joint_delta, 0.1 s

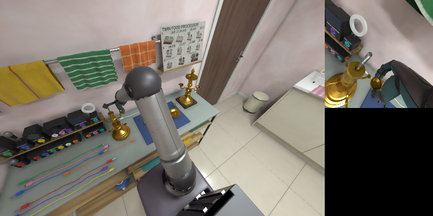R joints -8 34 1 96 -2 13 2, 630 98 1045, 0 0 -100, 99 14 0, 36, tips 15 17 125, 24 67 125, 6 68 125, -10 43 56, -22 42 51. Torso joints 770. Base. Camera 11 114 1655, 58 -35 -74, -52 -86 0

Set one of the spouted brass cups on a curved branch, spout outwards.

R416531422435478541602485t501513498i499493498m500494498r500499500l501499501 B500500500
